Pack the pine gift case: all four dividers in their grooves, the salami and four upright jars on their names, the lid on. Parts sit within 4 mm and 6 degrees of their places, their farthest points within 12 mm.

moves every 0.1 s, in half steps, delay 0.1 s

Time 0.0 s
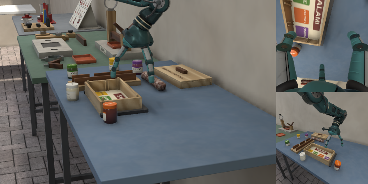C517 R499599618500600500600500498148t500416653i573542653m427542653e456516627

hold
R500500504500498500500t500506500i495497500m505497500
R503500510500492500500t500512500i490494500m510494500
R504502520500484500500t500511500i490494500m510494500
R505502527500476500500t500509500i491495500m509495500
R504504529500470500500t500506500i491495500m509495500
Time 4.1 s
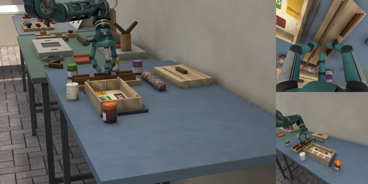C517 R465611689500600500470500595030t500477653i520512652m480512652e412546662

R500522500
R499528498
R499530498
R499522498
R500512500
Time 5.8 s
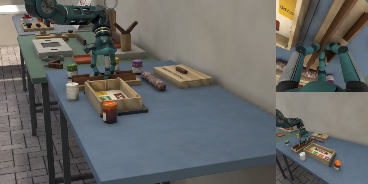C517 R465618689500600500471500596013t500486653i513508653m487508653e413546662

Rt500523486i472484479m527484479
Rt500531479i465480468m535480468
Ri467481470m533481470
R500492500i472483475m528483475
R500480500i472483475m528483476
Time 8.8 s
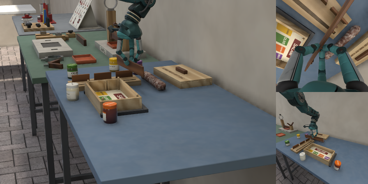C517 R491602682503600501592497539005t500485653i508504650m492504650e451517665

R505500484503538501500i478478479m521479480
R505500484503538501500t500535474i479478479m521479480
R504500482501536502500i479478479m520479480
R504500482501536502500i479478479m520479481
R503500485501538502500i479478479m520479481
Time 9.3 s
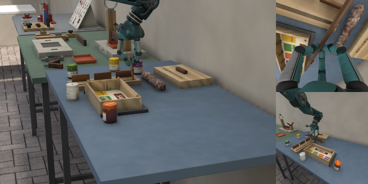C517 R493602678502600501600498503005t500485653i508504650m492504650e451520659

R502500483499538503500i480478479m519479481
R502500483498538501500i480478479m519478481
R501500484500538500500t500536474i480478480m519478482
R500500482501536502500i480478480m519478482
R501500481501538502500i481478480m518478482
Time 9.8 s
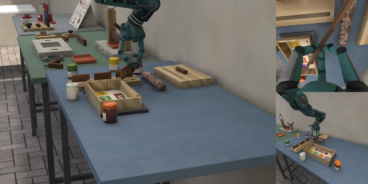C517 R494602673501600500595499467005t500485653i508504650m492504650e448525653

R502500483500538500500i481477480m518478482
R500500482500536500500i481477480m518478482
R501500484501536502500i481477481m517478483
R501500484501538502500t500536473i482477481m517478483
R498500483498538501500i482477481m517478483
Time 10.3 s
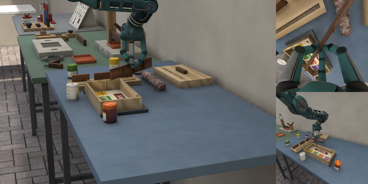C517 R494602668499600500577500436005t500485653i508504650m492504650e444530647

R498500483498538501500i482477481m517478483
R498498483500538500500i482477481m516478483
R499498480500538500500i483477482m516477484
R497498481500536500500i483477482m516477484
R498500483499536498500i483477482m515477484
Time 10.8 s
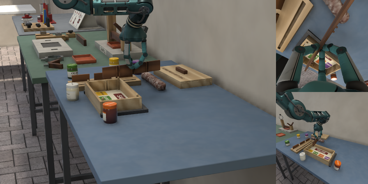C517 R493602663498600500549501413005t500485653i508504650m492504650e438536642

R496500484499538498500i484476482m515477484
R495498482500538500500t500537472i484476482m515477484
R495498482500538500500i484476482m515477484
R495500482499538498500i484476482m514477484
R495500482499536498500i484476483m514477485
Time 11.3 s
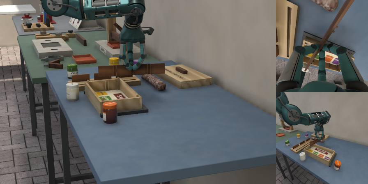C517 R493602658499600500515500401005t500485653i508504650m492504650e430541639

R493498483500536500500i484476483m514477485
R493498483500538500500i484476483m514477485
R493500483499538498500i484476483m514477485
R492500484499538498500i485476483m514477485
R491500482500538500500i485476483m514477485
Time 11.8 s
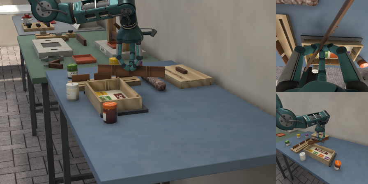C517 R491602654499600500479500402005t500485653i508504650m492504650e422546637

R491500482500536500500i485476483m514477485
R490500485499536498500i485476483m514477485
R490500485499538498500t500537471i485476483m514477485
R489500483500538500500i485476483m514477485
R487500484500538500500i485476483m514477485
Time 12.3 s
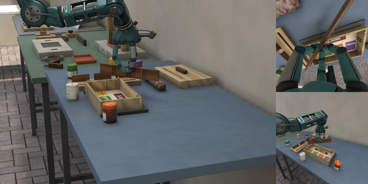C517 R488602649500600500445500416005t500485652i508504650m492504650e413549637

R487502484498538501500i485476483m514477485
R487502484498538501500i485476483m514477485
R485500485499538498500i485476483m514477485
R483502484499536498500i485476483m514477485
R478504480500536500500i485476483m514477485
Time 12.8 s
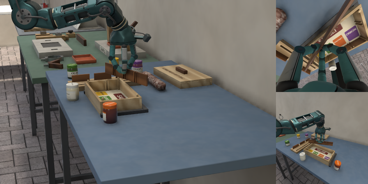C517 R485602645500600500419500442005t500485652i508504650m492504650e405551637

R473504478500536500500i485476483m514477485
R467506477500532500500i485476483m514477485
R465508476498524501500i485476483m514477485
R470506482498512501500i485476483m514477485
R486504491500504500500i485476483m514477485
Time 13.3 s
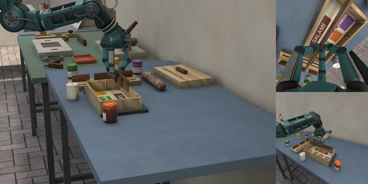C517 R477603639500600500405500469005t500485652i508504650m492504650e395553637

Ri485476483m514477485
Ri485476483m514477485
Ri485476483m514477485
R500498500i485476483m514477485
Ri485476483m514477485
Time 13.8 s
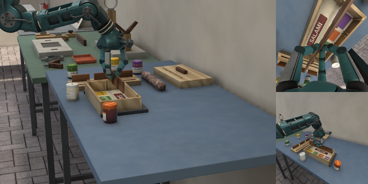C517 R475604637500600500404500471005t500485652i508504650m492504650e393553637

R501502497i485476483m514477485
R500508496i485476483m514477485
Ri485476483m514477485
Ri485476483m514477485
R500500500i485476483m514477485
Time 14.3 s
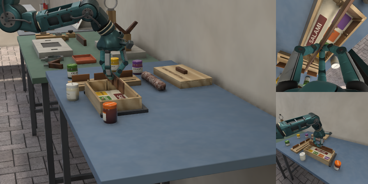C517 R475605637500600500404500471005t500485652i508504650m492504650e393553637

Ri485476483m514477485
Ri485476483m514477485
R500508500498502496500i485476483m514477485
R503516501499502494500i485476483m514477485
R501516502i485476483m514477485
R500510500499500498500i485476483m514477485
R498506501i485476483m514477485
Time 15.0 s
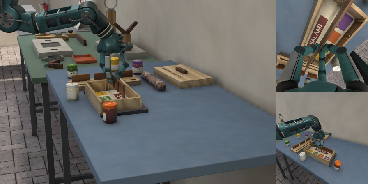C517 R476607637502600500404502471005t500485652i508504650m492504650e392553637

R499506503i485476483m514477485
R501508502i485476483m514477485
R500510500503500501500i485476483m514477485
R499510498i485476483m514477485
R500508500i485476483m514477485
